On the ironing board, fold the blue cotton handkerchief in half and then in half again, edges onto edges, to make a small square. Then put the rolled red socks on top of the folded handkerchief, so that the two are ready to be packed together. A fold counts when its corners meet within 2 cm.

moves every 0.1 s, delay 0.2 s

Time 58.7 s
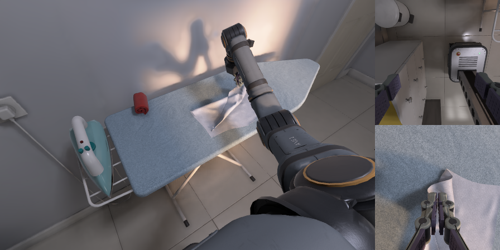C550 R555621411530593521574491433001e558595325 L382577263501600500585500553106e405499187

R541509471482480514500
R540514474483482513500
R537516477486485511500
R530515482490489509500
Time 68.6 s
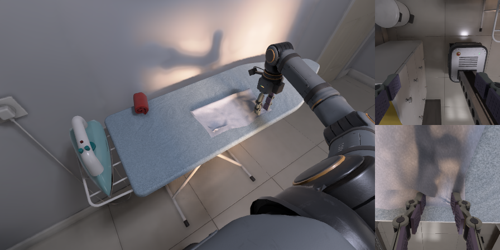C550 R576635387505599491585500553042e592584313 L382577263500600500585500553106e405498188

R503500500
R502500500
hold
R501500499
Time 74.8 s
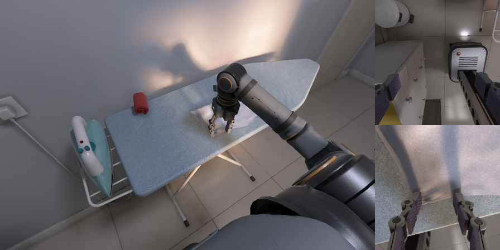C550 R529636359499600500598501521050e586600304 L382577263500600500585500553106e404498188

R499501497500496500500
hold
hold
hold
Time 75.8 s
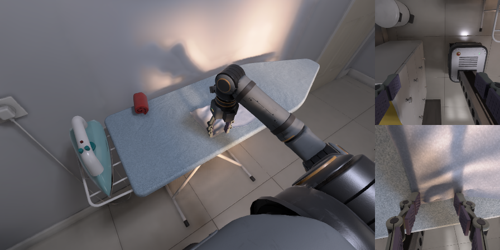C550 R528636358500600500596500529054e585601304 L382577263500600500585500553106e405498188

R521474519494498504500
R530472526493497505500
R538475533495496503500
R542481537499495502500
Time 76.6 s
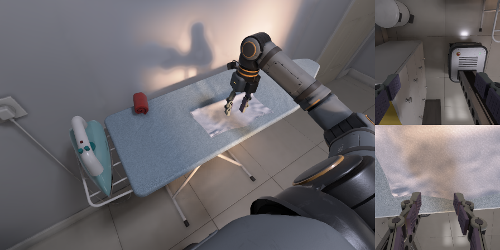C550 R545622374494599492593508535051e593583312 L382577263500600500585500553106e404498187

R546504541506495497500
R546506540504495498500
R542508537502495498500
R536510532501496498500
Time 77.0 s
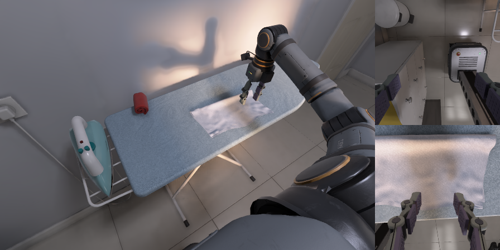C550 R561622388497600498591503541051e591582315 L382577263500600500585500553106e404498187

R526509523501497498500
R518506515501498499500
R509503507
hold
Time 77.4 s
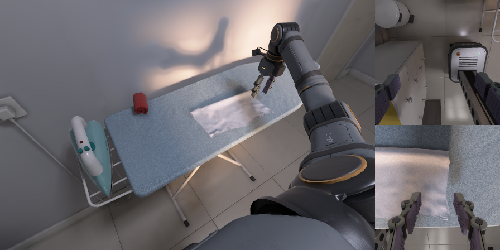C550 R575625400497600498589503546051e582583321 L382577263500600500585500553106e404498187

hold
hold
R500499499500500499500
hold
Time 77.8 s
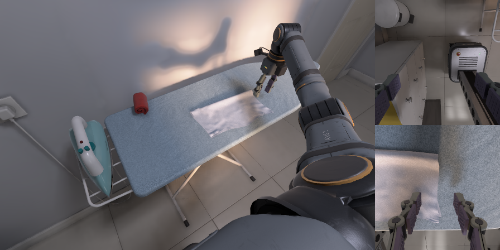C550 R577626403498600499588503547051e580583323 L382577263500600500585500553106e404498187

hold
hold
R500503495
R500508492
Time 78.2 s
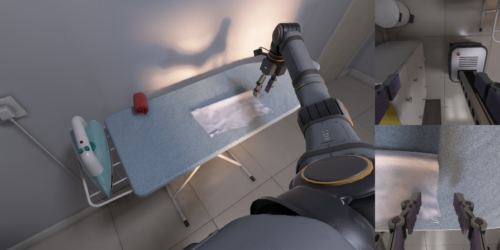C550 R577626403498600499588502547051e579583323 L382577263500600500585500553106e404498187

R500514487501499499500
R500517484
R499516484501499499500
R499514487
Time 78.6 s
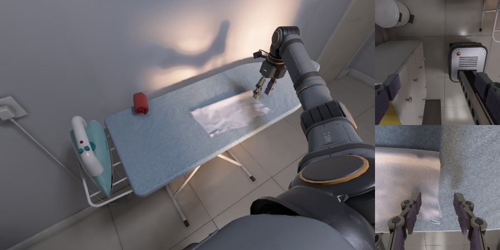C550 R577629401499600499588501547051e582584321 L382577263500600500585500553106e404498187

R499510493
R500509497
hold
hold
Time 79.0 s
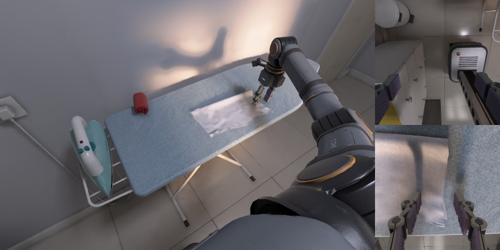C550 R577634397500600500588500548051e587585316 L382577263500600500585500553106e404498187

R499499500
R498499501
R497499503
R497499504
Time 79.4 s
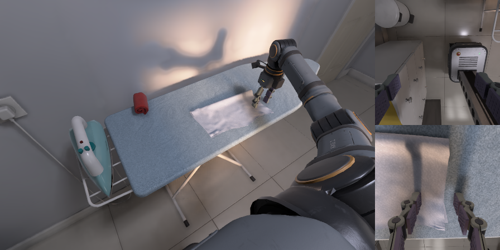C550 R577636397500600500588500548051e587586316 L382577263500600500585500553106e404498187

R497499504
R497499504
hold
hold
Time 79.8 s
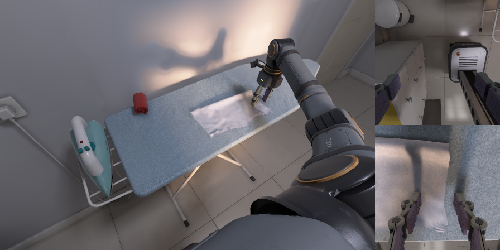C550 R576636399500600500588501548051e584586318 L382577263500600500585500553106e404498187

hold
hold
R498496499500500501500
R497494500499501502500
R496496500
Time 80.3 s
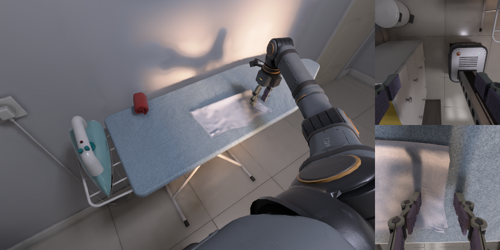C550 R575636400500600500588500548051e582587319 L382577263500600500585500553106e404498187

R498501499
R499505499
R500506499
R500504499
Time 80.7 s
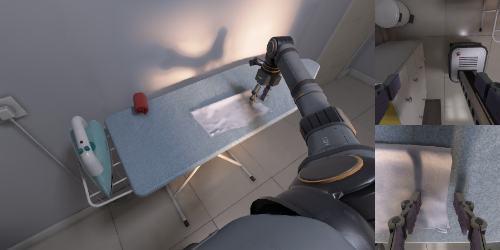C550 R574635400498600499588502547051e581587320 L382577263500600500585500553106e404498187

R499503498500500500494
R498503498
R497503497499500501486
R495503496
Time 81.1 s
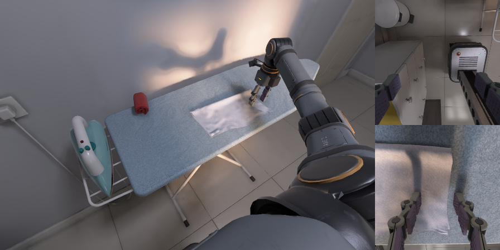C550 R574636400498600499588502547051e581587320 L382577263500600500585500553106e405498188

R495504496500500501488
R494504495
R494504495500500500490
R495504496
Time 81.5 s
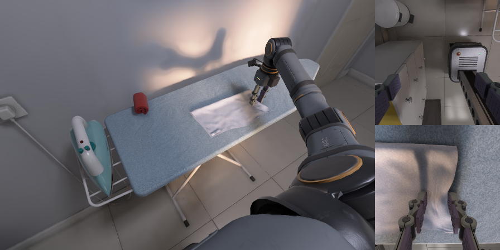C550 R573636400498600499588502547030e581587320 L382577263500600500585500553106e404498188

R495504496499500500490
R495503496
R495503496500500500491
R495503496
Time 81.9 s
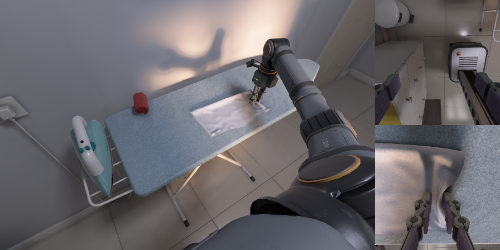C550 R571636399498600499588502547015e582588319 L382577263500600500585500553106e405498188

R495502496500500500494
R495502496
R495502496
hold
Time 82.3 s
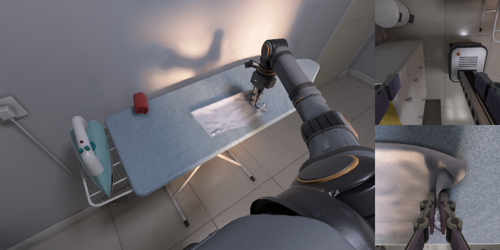C550 R569636398498600499588502547003e582588318 L382577263500600500585500553106e404498188

hold
hold
hold
R497495497
R495488496501500500500
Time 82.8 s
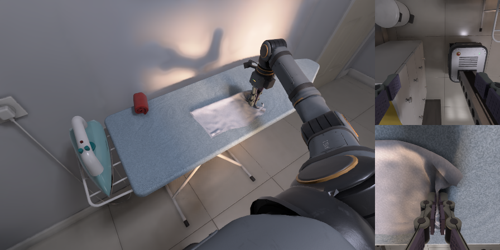C550 R569636397498600499588502547003e583589318 L382577263500600500585500553106e404498188

R493476495
R492468493502500500500
R492468493
R494475494502500500500
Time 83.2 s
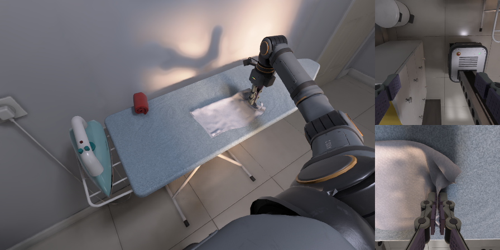C550 R567631396498600500588502547003e584588317 L382577263500600500585500553106e404498187

R497486497
hold
R500498499
hold
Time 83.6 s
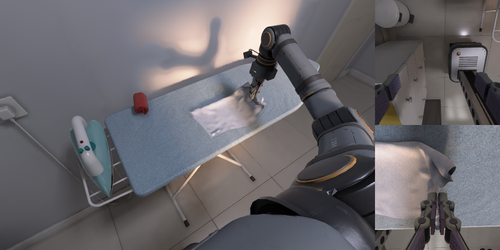C550 R565623395499600502588500547003e587584317 L382577263500600500585500553106e405498188

hold
R500499498
hold
R498496497
R494490495
R487481491501501501500
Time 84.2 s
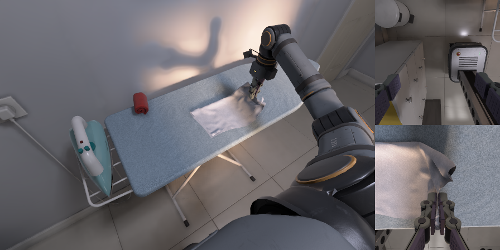C550 R565623395498600502588501547003e587584317 L382577263500600500585500553106e404498187

R478472487502501502500
R470467482504501501500
R463468478506500499500
R458478474508500498500
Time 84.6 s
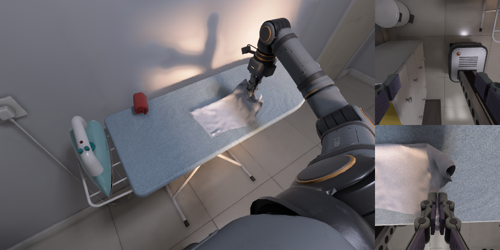C550 R561618392498600503589501546003e588583316 L382577263500600500585500553106e404498187

R454492473508501499500
R454508473506501502500
R456521474505501504500
R459531476503500505500
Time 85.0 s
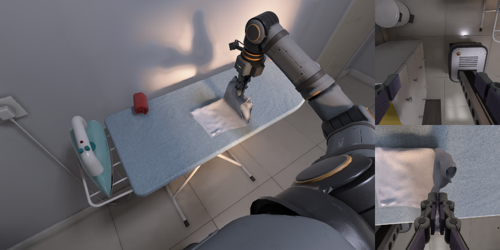C550 R545610384500599513589494546003e591581315 L382577263500600500585500553106e405498188

R463536478503500504500
R468536481502500503500
R475532485
R482527489
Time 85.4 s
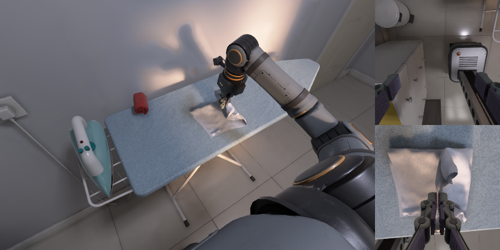C550 R531621376495598518589496545003e588591312 L382577263500600500585500553106e405498188

R488522492
R494516495
R498508497501500500500
hold
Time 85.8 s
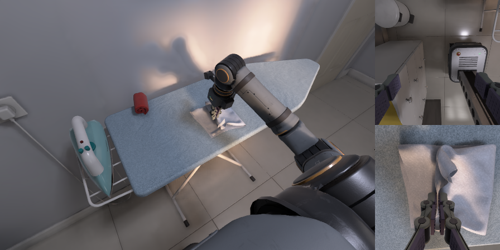C550 R525631372495598518589496545003e581602307 L382577263500600500585500553106e405498187

hold
hold
hold
hold
R501499500
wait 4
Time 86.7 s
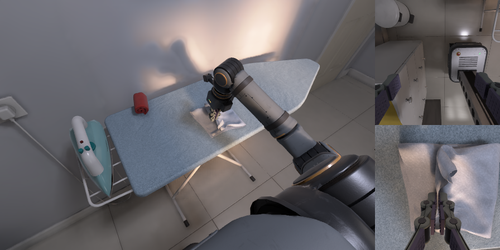C550 R524632372495598519589496545003e580604306 L382577263500600500585500553106e405498188

hold
R498499498500500500504
R495499496500500500510
R493499495
R493499495500500500514
R494499496
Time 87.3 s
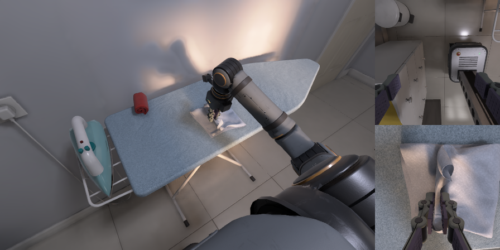C550 R523632372495598519589496545013e579604306 L382577263500600500585500553106e405498187

R494499495500500500506
R492498494501500501500
R489498493
R486498491502500502500
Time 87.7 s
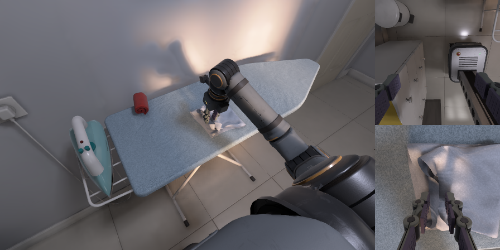C550 R521632370495598519589496545024e576607305 L382577263500600500585500553106e405498188

R484498490503500502500
R483496489503500502500
R485492490503500503500
R489482492502500504500
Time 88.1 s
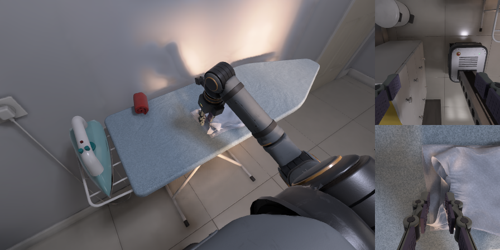C550 R516632367493597521589497545024e573610303 L382577263500600500585500553106e405498187

R494474495502500505503
R498472497501500505500
R500477498501500505500
R500486499
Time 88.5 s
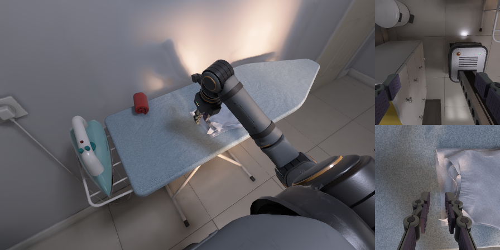C550 R512626365488596524590500544024e571611303 L382577263500600500585500553106e405498188

hold
hold
hold
R501499499
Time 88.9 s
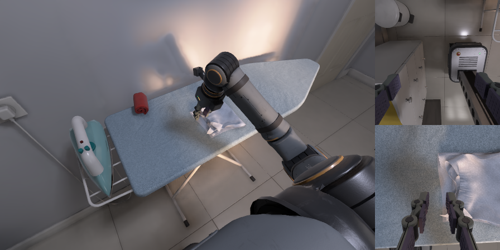C550 R512621365485596525590503544027e575607306 L382577263500600500585500553106e404498188

hold
hold
hold
R509499501499497498494
R518500504498493496482
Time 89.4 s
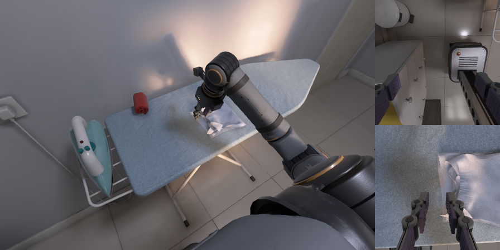C550 R512621365485596525590503544027e575607306 L382577263500600500585500553106e405498188

R534501509495487492500
R544502512493482490483
R547506512491477490500
R541510510490474492500
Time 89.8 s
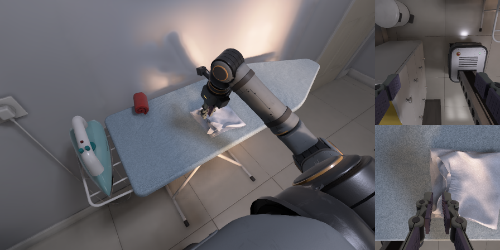C550 R517621366487597521586500551014e581602308 L382577263500600500585500553106e405498188

R529515506490477494500
R518518503491482496500
R508522501493490496500
R503523500495496497500
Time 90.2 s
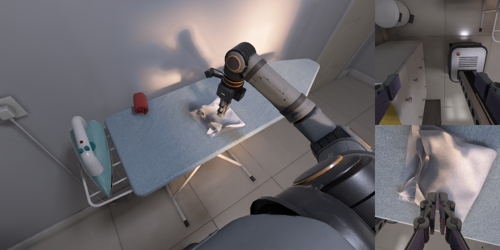C550 R531625371494600507568499573004e588593310 L382577263500600500585500553106e404498187

R501520499
R500515499
R501509498500500499500
R500503498500500499509
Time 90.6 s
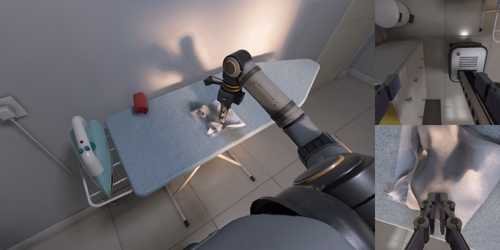C550 R533633371497600499561503579004e583599309 L382577263500600500585500553106e405498187

R499500497
R498499496501500500517
R497499495
R497499494500500500514
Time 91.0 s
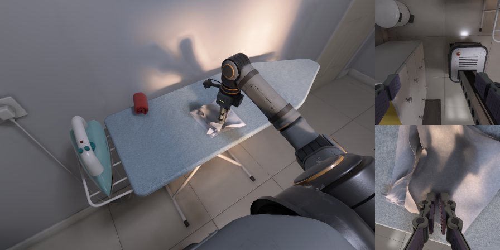C550 R533635371498600499561502579010e581600309 L382577263500600500585500553106e405498187

R497499494
R497499494500500500512
R497499495
R496499494500500500512
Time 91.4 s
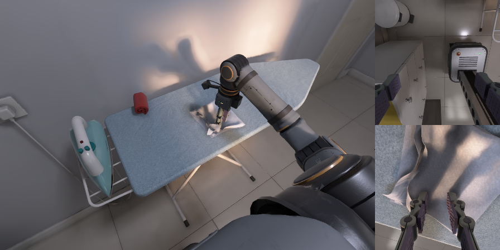C550 R532635369498600499561502579031e581601308 L382577263500600500585500553106e405498188

R496499494
R497500494500500500512
R497501495
R497501495500500500512
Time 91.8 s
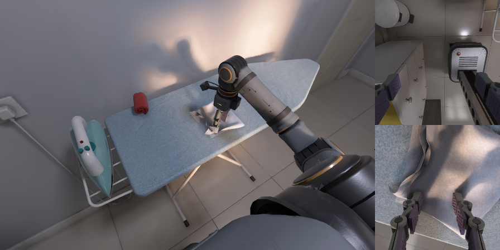C550 R530635367498600499561502579048e581602308 L382577263500600500585500553106e405498187

R496501494
R497501494500500500512
R497501494
R497501495
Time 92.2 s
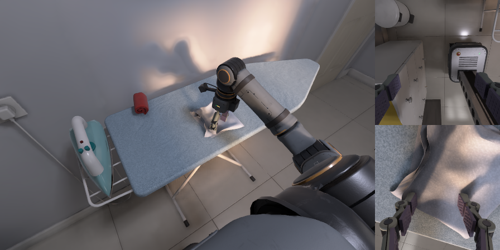C550 R529636366498600499561502579065e580603307 L382577263500600500585500553106e405498187

R498501496
R499499497
R500495498
R501489499500500501500
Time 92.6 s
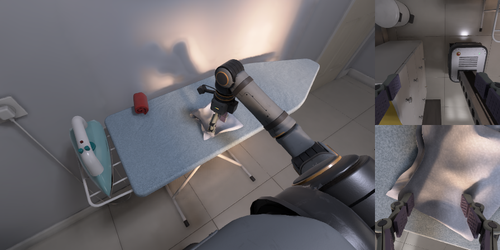C550 R528636365498600500561502579072e580604306 L382577263500600500585500553106e405498188

R501482499502500502500
R501478499503500502500
R501478498504500502500
R501482499503500502500
